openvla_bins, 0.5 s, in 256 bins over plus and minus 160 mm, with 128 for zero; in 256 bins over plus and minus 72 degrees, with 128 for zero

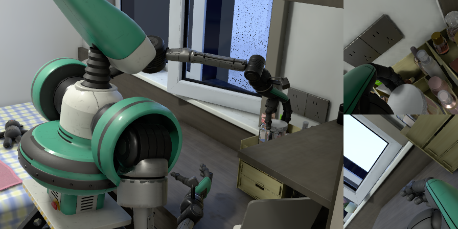R 57 190 1381, -46 -39 80, 89 -16 43, 95, tips 15 -8 124, 21 101 125, 4 102 125, -13 103 121, -28 101 104. L 338 28 1335, -1 93 35, -81 20 -55, 60, tips 18 -10 124, 24 -86 126, 6 -85 125, -10 -42 56, -22 -42 51. Base. Camera 781, 3 -93 -37

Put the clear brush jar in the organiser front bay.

128 128 128 128 128 128 253 128 128 128 128 128 128 128 128 128 128 128 128 128 128 128 127 134 131 128 128 128 120 128 128 128 128 128 128 128 128 128 128 128 128 128 128 128 128 128 128
